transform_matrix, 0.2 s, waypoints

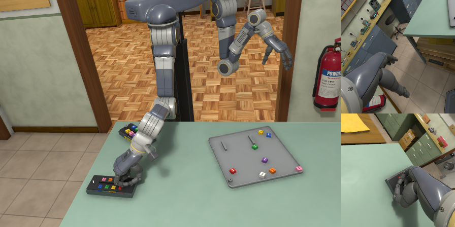R 286 -661 24, 0 0 -100, -47 -88 0, 3, tips 18 34 106, 18 59 108, 6 45 63, -10 42 56, -22 42 51. L 371 200 138, 0 0 -100, -100 0 0, 96, tips 15 12 123, 21 -106 124, 4 -106 125, -13 -107 122, -28 -104 102. Base. Camera 940 -1014 775, -62 56 -55, 72 68 -12
right matrix: 0.884 -0.468 0.000 0.286 -0.468 -0.884 -0.002 -0.661 0.001 0.002 -1.000 0.024; gripper: 0.003; thumb: 0.018 0.034 0.106; index: 0.018 0.059 0.108; middle: 0.006 0.045 0.063; ring: -0.010 0.042 0.056; little: -0.022 0.042 0.051
left matrix: 0.000 -1.000 -0.001 0.371 -1.000 0.000 0.003 0.200 -0.003 0.001 -1.000 0.138; gripper: 0.096; thumb: 0.015 0.012 0.123; index: 0.021 -0.106 0.124; middle: 0.004 -0.106 0.125; ring: -0.013 -0.107 0.122; little: -0.028 -0.104 0.102
base: 0.000 0.000 0.000

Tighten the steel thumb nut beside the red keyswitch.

right matrix: 0.907 -0.422 -0.001 0.287 -0.422 -0.907 -0.001 -0.662 -0.001 0.001 -1.000 0.027; gripper: 0.002; thumb: 0.018 0.032 0.106
left matrix: 0.000 -1.000 -0.002 0.371 -1.000 0.000 0.003 0.200 -0.003 0.002 -1.000 0.138
